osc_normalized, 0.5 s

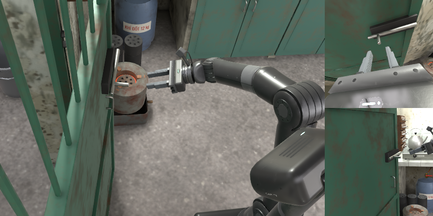R 528 344 1087, 16 91 -38, 98 -18 0, 40. Camera -313 511 2128, 56 -15 -81, -13 -99 9

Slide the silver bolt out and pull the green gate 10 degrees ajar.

done
